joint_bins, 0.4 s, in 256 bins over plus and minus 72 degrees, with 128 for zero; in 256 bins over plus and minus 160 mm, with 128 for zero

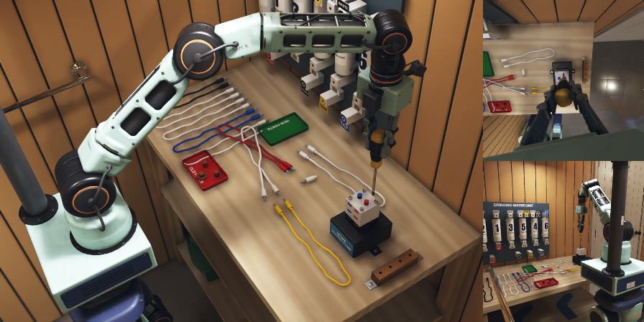R joints 7 45 -28 54 20 84 138, 618 -209 1165, 0 1 -100, 23 -97 0, 28. Torso joints 444. Base. Camera -26 -881 2037, 30 65 -70, 86 -50 -9

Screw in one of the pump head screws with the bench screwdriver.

134 129 136 122 123 131 86 0 128 128 128 128
